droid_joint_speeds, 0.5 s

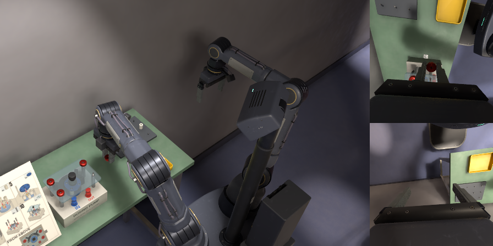R joints -27 6 -15 84 -18 95 11, 396 -243 256, 0 0 -100, 0 100 0, 110. L joints -10 11 -1 93 -20 80 107, 424 231 171, 0 0 -100, -100 -6 0, 25. Torso joints 433. Base. Camera -464 889 1479, 46 -54 -71, -67 -73 12

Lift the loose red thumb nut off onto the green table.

[0.00, 0.00, 0.00, 0.00, 0.00, 0.00, 0.00, 0.00, 0.27, 0.20, 0.25, 0.34, -0.16, -0.50, -1.71, 1.00, 0.000, 0.000, 0.000, 0.000]
